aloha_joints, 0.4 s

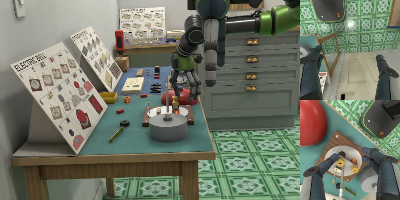R joints 3 -9 97 -28 -63 -127, 437 -281 895, -3 5 -100, -66 75 6, 57, tips 0 -37 146, 12 37 147, -12 37 147. L joints 0 -4 128 -43 -110 -120, 411 290 1115, 0 0 -100, 17 98 0, 126, tips 0 75 145, 12 -74 147, -12 -74 147. Torso joints 809. Base. Camera 489 917 1255, 6 -95 -30, -100 -4 -6
[-0.005, -0.065, 2.241, -0.745, -1.921, -2.098, 1.00, 0.000, 0.075, 0.145, 0.012, -0.074, 0.147, -0.012, -0.074, 0.147, 0.058, -0.163, 1.689, -0.493, -1.092, -2.218, 0.45, 0.000, -0.037, 0.146, 0.012, 0.037, 0.147, -0.012, 0.037, 0.147, 0.809, 0.000, 0.000, 0.000]

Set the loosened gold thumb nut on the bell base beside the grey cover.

[-0.005, -0.066, 2.242, -0.745, -1.921, -2.098, 1.00, 0.000, 0.075, 0.145, 0.012, -0.074, 0.147, -0.012, -0.074, 0.147, 0.040, -0.078, 1.587, -0.591, -1.099, -2.080, 0.20, 0.000, -0.013, 0.141, 0.012, 0.017, 0.144, -0.012, 0.017, 0.144, 0.809, 0.000, 0.000, 0.000]
